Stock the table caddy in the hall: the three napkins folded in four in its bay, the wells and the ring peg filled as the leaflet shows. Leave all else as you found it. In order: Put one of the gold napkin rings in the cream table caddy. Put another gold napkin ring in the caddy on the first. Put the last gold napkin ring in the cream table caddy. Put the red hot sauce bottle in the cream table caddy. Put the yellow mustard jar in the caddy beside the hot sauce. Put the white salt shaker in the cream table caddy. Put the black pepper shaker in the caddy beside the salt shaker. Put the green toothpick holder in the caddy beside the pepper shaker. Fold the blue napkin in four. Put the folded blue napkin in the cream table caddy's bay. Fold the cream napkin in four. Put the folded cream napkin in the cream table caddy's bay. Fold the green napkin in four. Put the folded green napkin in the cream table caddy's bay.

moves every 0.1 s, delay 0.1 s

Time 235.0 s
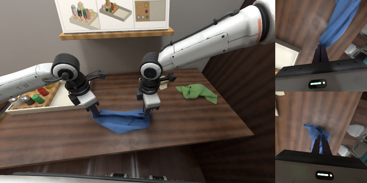C549 R510607307499600500517500401010e571500287 L450607306501600500567499425002e382551276 E503549

L498499500
L498500500
hold
hold
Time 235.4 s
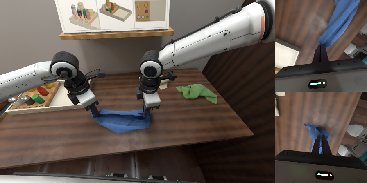C549 R510606307499600500517500401010e571499287 L450606306501600500567499425002e382550276 E503549

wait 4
R502498500e499496498 L498498499500502500500
R502494500499501500500e502495497 L499495498501504499500
R502489500499502502500 L499489498502507498500
R502485501499502504500 L499485497502510497500
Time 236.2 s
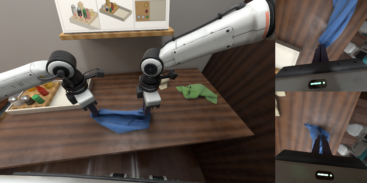C549 R510604307498600499516500401010e571498286 L450604306503600501563499423002e381550275 E503549

R502482501499501505500 L500481496502513495500
R501480501499502506500 L501480495502514495500
R501479501499502506500 L501479495502514495500
R501478501499502506500 L501479495502514495500
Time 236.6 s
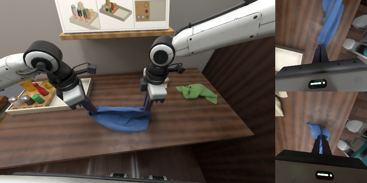C549 R510596307489599499513500401010e579497284 L451596304511599503547498412002e378547272 E503549

R500477501499502506500 L500477495502513494500
R500476501500501506500 L500476496502512494500
R500474500501501506500e517493488 L501474497503509494500
R500472499501500507500e517492487 L501472497503505494500
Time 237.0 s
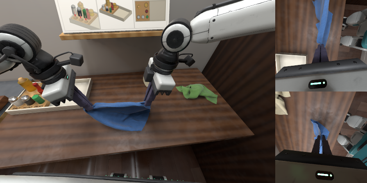C549 R509585308480598499511501401010e587495280 L451585302520598504530498405002e374543268 E503549

R501470499502499507500 L500469497504503494500
R501469499503500507500 L500469498504501494500
R500468499503500506500 L500469498504501495500
R500468498502499506500 L500468498504501495500
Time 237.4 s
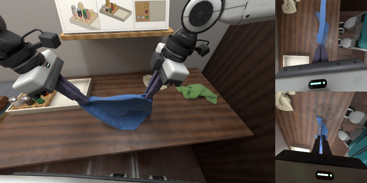C549 R509570307468595503511507401010e597492272 L452570301531595510526502404002e371538263 E503549

R500469498502499507500 L500468499504501494500
R500469498503499507500 L500469499504501494500
R500468499503499507500e513497486 L500469498504501494500
R500468499502500507500 L500469498504500494500
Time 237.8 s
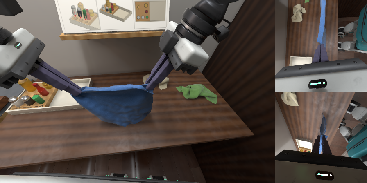C549 R509558306459591506511512401010e602492268 L452558300538591515526505403002e369536260 E503549

R500470499502500506500 L501471498504500494500
R501474499502499505500 L501474498503501495500
R500481499502499504500 L500481499502501497500
R500488499501500503500 L500488500502500498500
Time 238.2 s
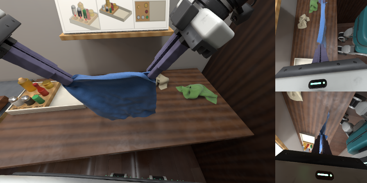C549 R509545306451587509511516402010e607492263 L452545299546587520526508404002e368533259 E503549

L500494500501500499500e498497496
R500499500
hold
hold
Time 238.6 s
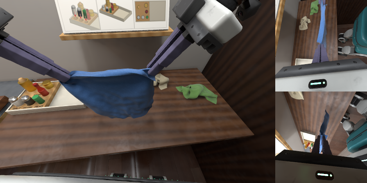C549 R509543305450586509510517402010e608492262 L452543299547586520526509404002e368532258 E503549

R501500500
hold
hold
hold
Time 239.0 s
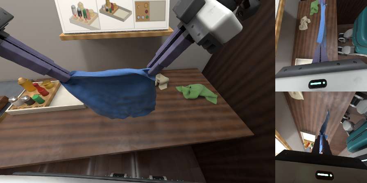C549 R509543305450586509510517402010e608492262 L452543299547586520526509404002e368532258 E503549

L499500500
hold
hold
hold
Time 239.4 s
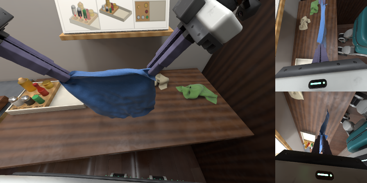C549 R509543305450586509510517402010e608492262 L452543299547586520526509404002e368532258 E503549

hold
hold
hold
hold
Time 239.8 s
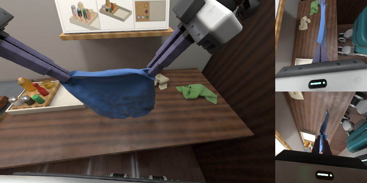C549 R509543305450586509510517402010e608492262 L452543299547586520526509404002e368532258 E503549

hold
hold
hold
hold
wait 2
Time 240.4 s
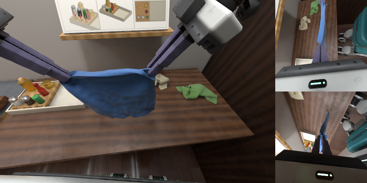C549 R509543305450586509510517402010e608492262 L452543299547586520526509404002e368532258 E503549

hold
hold
R501502497499500500500 L500503497499500500500
R501506494497500499500 L500506494497500500500
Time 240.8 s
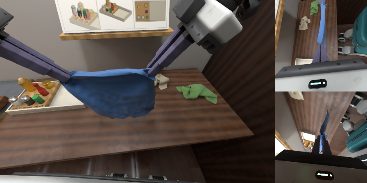C549 R509543305450586509510516402010e608492262 L452543299547586520526509404002e368532258 E503549

R502510489494500498500 L500510490494500501500
R502514486492500498500 L500515486491500501500
R503518485492500497500 L501518485490500501500
R503520487493500497500e498501503 L501520487492500502500
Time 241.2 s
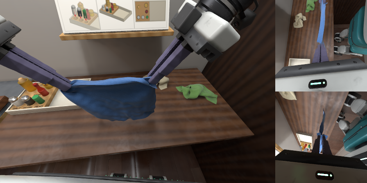C549 R510549300452588501510507401010e608493263 L453549294547588512526499403002e367533257 E503549

R501522491495500497500 L500522491494500502500
R500522497498500496500 L499523496497500503500
R500523503501500496500 L499523503499500504500
R500522508502500497500 L499521508501500504500
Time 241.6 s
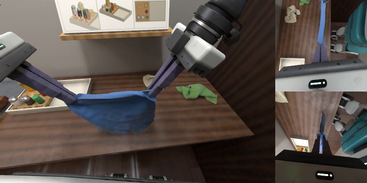C549 R510558297457590496511501401010e607494265 L453559291543590505526493404002e367535255 E503549

R499520512503500498500 L499520512502500503500
R498518516503500498500 L498519516503500503500
R498518518504500498500 L497518518504500502500
R498518518504500498500 L497518517504500502500
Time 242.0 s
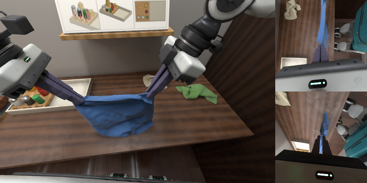C549 R510567303460592499511504401010e604495269 L452567297539592508526497404002e367537256 E503549

R499517517504501498500e492501507 L498518517504500503500
R499518517504501499500e491500506 L498518517503500503500
R498518518504500499500 L498518517503500503500
R498518518504500498500 L498518517503499502500
